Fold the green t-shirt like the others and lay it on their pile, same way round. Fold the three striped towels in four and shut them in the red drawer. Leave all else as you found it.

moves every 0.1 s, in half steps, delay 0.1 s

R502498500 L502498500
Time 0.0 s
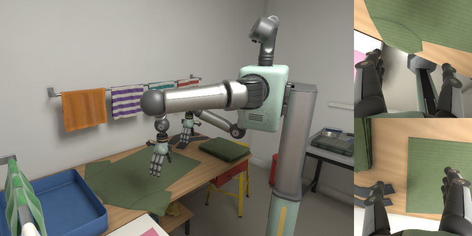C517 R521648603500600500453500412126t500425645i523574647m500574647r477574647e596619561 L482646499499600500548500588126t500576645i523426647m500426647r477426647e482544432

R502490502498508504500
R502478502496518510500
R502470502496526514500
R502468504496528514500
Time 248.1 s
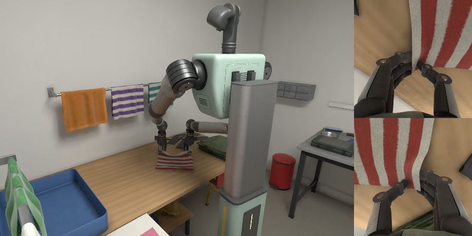C517 R521682614492599510480488597018t500479645i523516647m500515645r477516647e589609545 L471682620494596526484525404008t500520646i523488646m500494642r477488646e473578533

R502434500508500506500t500490500i500512500m500513501r500512500 L502434498510500502500t500506500i500488500m500484504r500488500
R502424490508500506500t500490500i500510500m500511500r500510500 L502422490510500502500t500508500i500488500m500485503r500488500
R502416480506500506500r500507500 L500414480508500502500t500508500i500489500m500488501r500489500
R500412472506500504500 L502412472508500500500
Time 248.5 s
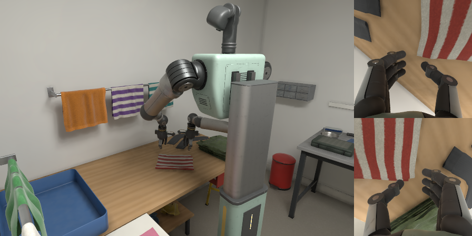C517 R521668615488598517481481596042t500469645i523529647m500529647r477529647e595611544 L471668621493594533484532407036t500528645i523474647m500475646r477474647e462579524

R500420468506500504500 L502420468506500500500t500504500
R500434470 L500434468504500502500
R502462480 L500460480
R502486494
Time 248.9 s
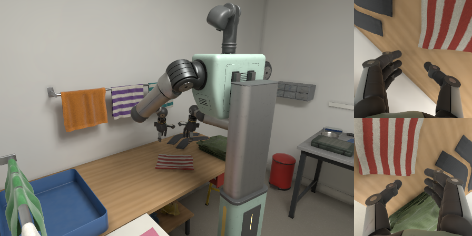C517 R521651609485597521482477595050t500466645i523533647m500533647r477533647e602611547 L471651615492592538483537408049t500534645i523467647m500467647r477467647e452578515

R500498500500500500500 L502498500
hold
hold
B500500494
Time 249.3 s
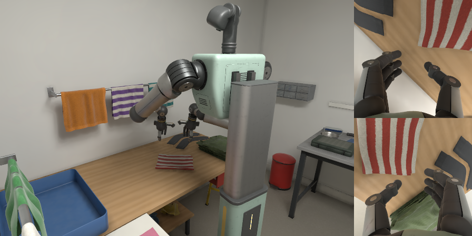C517 R521649608485597521482477596050t500465645i523533647m500533647r477533647e603611548 L470649614492592538483536408050t500534645i523467647m500467647r477467647e452578514

B500500483
B500500471
B500500460
L504498500500500500500 B500500450
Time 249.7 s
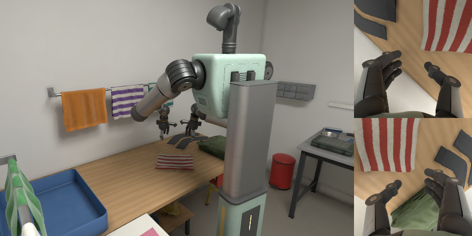C517 R526649610486597521486477596050t500465645i523533647m500533647r477533647e606611546 L476649618494592539479537409050t500534645i523467647m500467647r477467647e453578520

B500500442
B500500435
B500500430
B500500425
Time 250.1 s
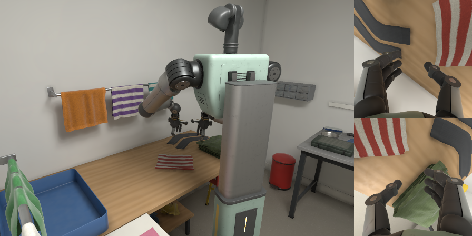C517 R548649615490597523503477597050t500465645i523533647m500533647r477533647e615611538 L501649632501592539464537414050t500534645i523467647m500467647r477467647e460578539

B500500424
B500500424
B500500426
B500500431
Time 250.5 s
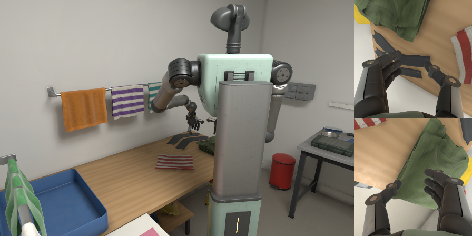C517 R579649616495597525526477594050t500465645i523533647m500533647r477533647e626611525 L536649643510592538445536425050t500534645i523467647m500467647r477467647e475578562

B500500436
B500500444
B500500453
B500500462
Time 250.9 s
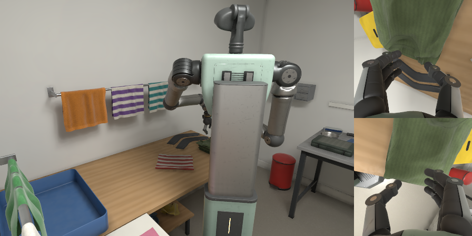C517 R604649610500597526544477587050t500465645i523533647m500533647r477533647e632611512 L568649646517592535431536437050t500534645i523467647m500467647r477467647e492578578

B500500474
B500500486
hold
hold
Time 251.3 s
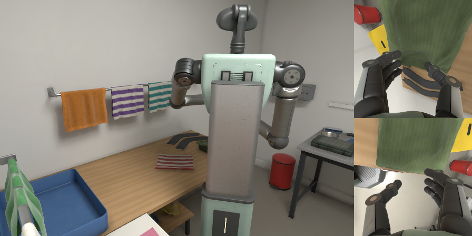C517 R614649607502597526551477583050t500465645i523533647m500533647r477533647e634611506 L581649645520592534426536444050t500534645i523467647m500467647r477467647e500578584

B500500500
hold
Re490502496
hold
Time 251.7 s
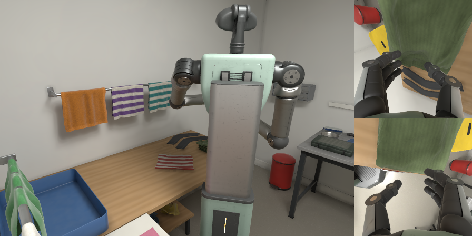C517 R614649607503597526551477583050t500465645i523533647m500533647r477533647e634611507 L581649645520592534426537444050t500534645i523467647m500467647r477467647e500578584

Re486502496
hold
hold
R500498496500498500500e484500498
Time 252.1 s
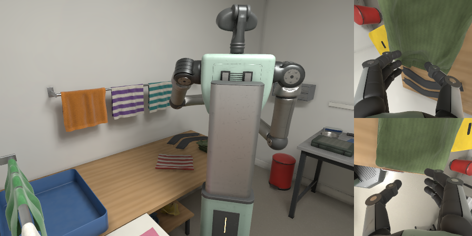C517 R614649607503597526551477583050t500465645i523533647m500533647r477533647e632611505 L581649645520592534426537444050t500534645i523467647m500467647r477467647e500578584

R504500486502490500500e482502482
R508500472506480498500e490504466
R512502462508474498500e493504452
R511504460508470498500e489502448
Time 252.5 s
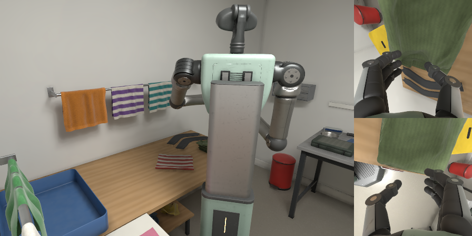C517 R615649604501596527544475586050t500465645i523533647m500533647r477533647e629612501 L581649645520592533426537444050t500534645i523467647m500467647r477467647e500578584

R510506466508472498500e485502456
R510506472506476498500
R508506476504480498500
R508506476506480498500
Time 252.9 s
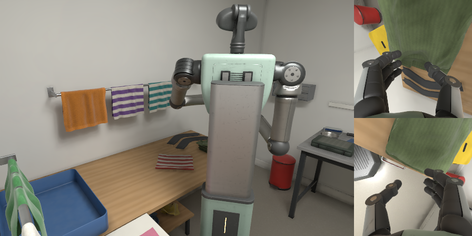C517 R617651597497594533525469592050t500465645i523533647m500533647r477533647e626612490 L581649645520592534426537444050t500534645i523467647m500467647r477467647e500578584

R508506476506480498500
R508508474506478498500
R508508476506478498500
R508510476506478498500
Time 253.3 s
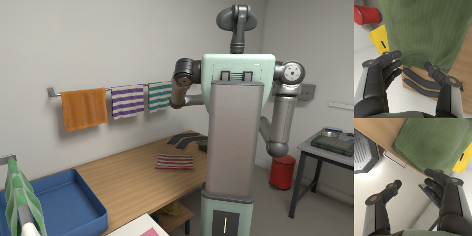C517 R618652592493593536510465593050t500465645i523533647m500533647r477533647e622611483 L581649645520592534426537444050t500534645i523467647m500467647r477467647e500578584

R508512478504480498500
R508514478504480498500
R510514478506480498500
R510516476506480498500e490496488
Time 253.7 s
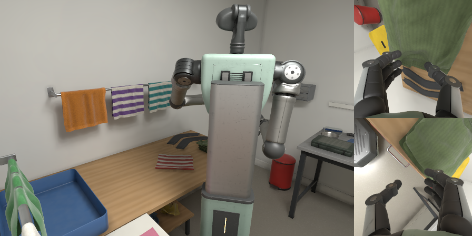C517 R620655587489592538494461592050t500465645i523533647m500533647r477533647e615610479 L581649645520592534426537444050t500534645i523467647m500467647r477467647e500578584

R512524472508474496500e498498488
R514536468508468496500e502498488
R514540468508466498500e514498488
R514538474508470498500e528500488
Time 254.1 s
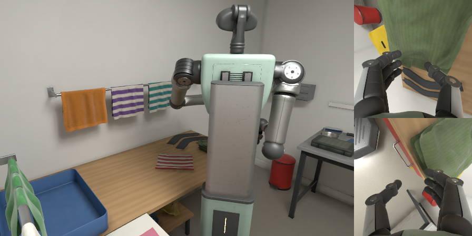C517 R622661581484590540475457587050t500465645i523533647m500533647r477533647e613609475 L581649645520592534426537444050t500534645i523467647m500467647r477467647e500578584

R512536478506474498500
R510530482506478498500
R506516488504488498500
R500506494
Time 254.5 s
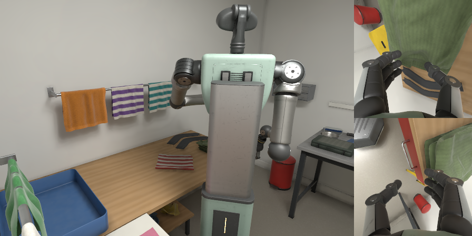C517 R625669577477588541457453577050t500465645i523533647m500533647r477533647e620609472 L581649645520592534426537444050t500534645i523467647m500467647r477467647e500578584

hold
hold
hold
hold
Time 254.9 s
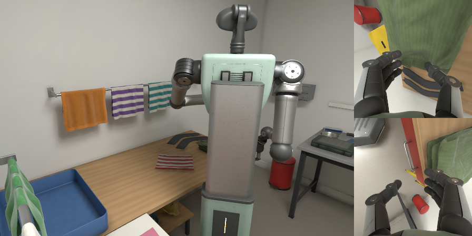C517 R625670576477588541456453576050t500465645i523533647m500533647r477533647e620609471 L581649645520592534426537444050t500534645i523467647m500467647r477467647e500578584

R502510494504498504500t500501500m500499500r500499500
R502522490508496506500t500502500i500499500m500498500r500498500
R504530486512494508500t500503500i500498500
R504534488514492510500t500501500m500499500
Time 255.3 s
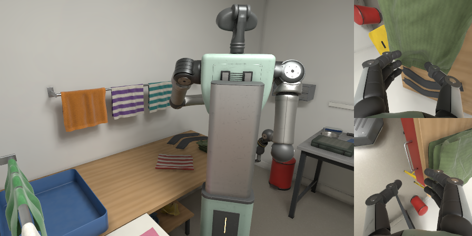C517 R625673575473586544456449574048t500466645i523532647m500532647r477532647e621609469 L581649645520592534426537444050t500534645i523467647m500467647r477467647e500578584

R502542488516492512500t500502500m500499500r500499500
R502546490518490514500t500507498i500497499m500496499r500496499
R502548492518490514500t500503500i500497500m500497500r500497500
R502548496518490514500t500504499
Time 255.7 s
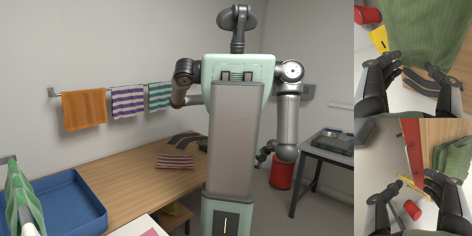C517 R625682573462577552456436563042t500470644i523530646m500530646r477530646e625608467 L581649645520592534426537444050t500534645i523467647m500467647r477467647e500578584

R500550498518490514500t500500501i500499500
R498550500516492512500i500499500m500499500e520508534
R488546508512494508500
R480544516510494506500
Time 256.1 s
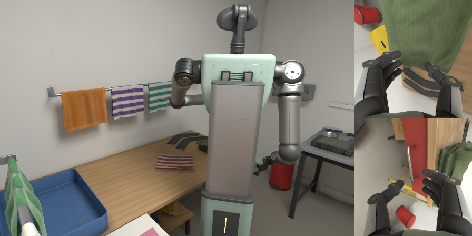C517 R625693574452566558459425551040t500471645i523528646m500529646r477528647e631610472 L581649645520592534426537444050t500534645i523467647m500467647r477467647e500578584

R476542520508496506500
R474538522508496506500
R476532520506496506500
R480524518504496504500
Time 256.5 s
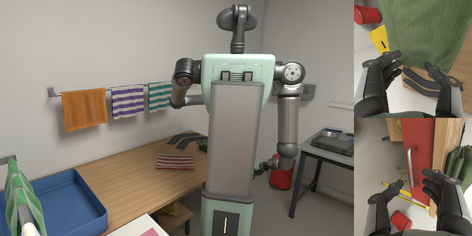C517 R619702579447559560461419545040t500471645i523528646m500528646r477528647e634611482 L581649645520592534426537444050t500534645i523467647m500467647r477467647e500578584

R488512510
R496504502502500500500
hold
hold
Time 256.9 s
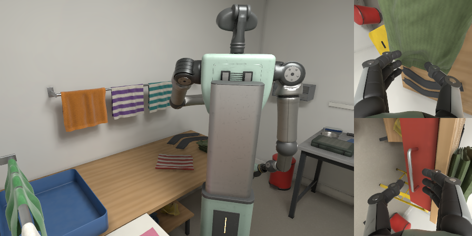C517 R618705581445557561462418543040t500471645i523528646m500528646r477528647e636612488 L581649645520592534426537444050t500534645i523467647m500467647r477467647e500578584

R492504504m500499500r500499500
R486512510t500501500i500499500r500498500
R484516514t500503499
R484516514t500507498i500497499m500498499r500497499
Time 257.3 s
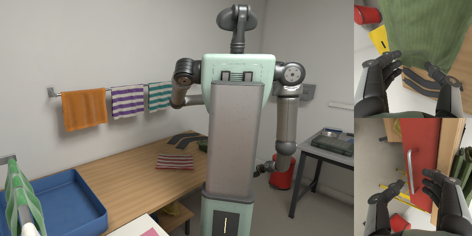C517 R616707583445557561462418543039t500471645i523528646m500528646r477527647e635612490 L581649645520592534426537444050t500534645i523467647m500467647r477467647e500578584

R484514512t500501500i500501500m500501500r500499500
R484514512t500503500i500499500m500498500r500498500
R486516512t500499501m500500501r500499501
R488514514t500501500i500500501r500499500
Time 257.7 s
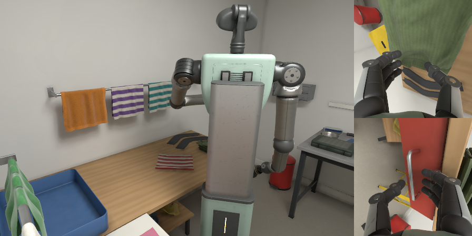C517 R612711586445557561462418543035t500474645i523527646m500527646r477525646e635612496 L581649645520592534426537444050t500534645i523467647m500467647r477467647e500578584

R492508508t500499500i500498500m500498500
Rm500498500
hold
Rt500501500m500498500r500498500
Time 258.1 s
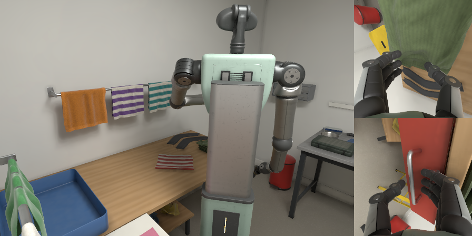C517 R611712588445557561462418543034t500474645i523525646m500525647r477525647e636611501 L581649645520592534426537444050t500534645i523467647m500467647r477467647e500578584

Rt500504500i500496500m500495500r500495500
Rm500495500
Rt500504500i500496500m500495500r500495500
Rt500504500i500496500m500495500r500495500
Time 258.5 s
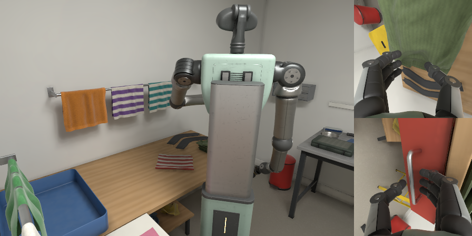C517 R611712588445557561462418543027t500477645i523522646m500521647r477521646e636611501 L581649645520592534426537444050t500534645i523467647m500467647r477467647e500578584

Rt500504500i500496500m500495500r500495500
Rt500504500i500496500m500495500r500495500
Rt500504500i500496500m500495500r500495500
Rt500504500i500496500m500495500r500495500
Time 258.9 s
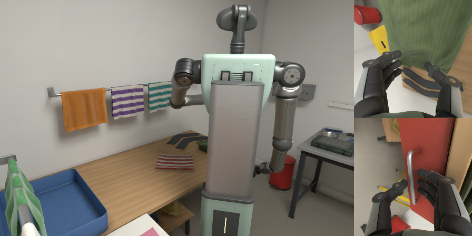C517 R611712588445557561462418543017t500481645i523518646m500516647r477515647e636611501 L581649645520592534426537444050t500534645i523467647m500467647r477467647e500578584

Rt500504500i500496500m500495500r500495500
Rt500504500i500496500m500495500r500495500
Rt500504500i500496500m500495500r500495500
Rt500504500i500496500m500495500r500495500
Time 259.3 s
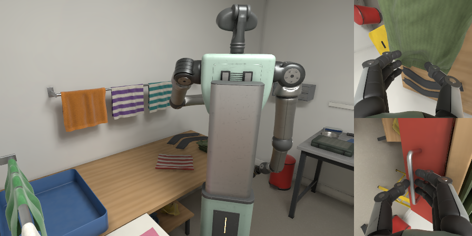C517 R611712588445557561462418543008t500484645i523513646m500510647r477510647e636611501 L581649645520592534426537444050t500534645i523467647m500467647r477467647e500578584

Rt500499500i500496500m500499500r500499500
Ri500496500r500500499
R498498498i500496500
Ri500495500
Rt500507498i500498499m500495498r500496499
Rt500518492i500493496m500490495r500490496
Rt500527486i500488493m500485493r500485493
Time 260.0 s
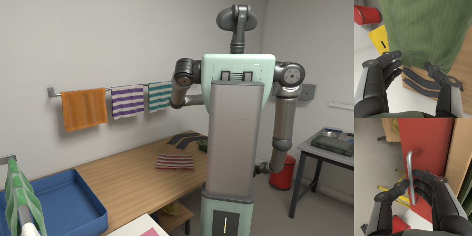C517 R611712588445557561462418543007t500484645i523508647m500509647r477509646e636611501 L581649645520592534426537444050t500534645i523467647m500467647r477467647e500578584

Rt500527485i500486493m500485493r500485493
Rm500485493r500485493
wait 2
R504496494
R508496490
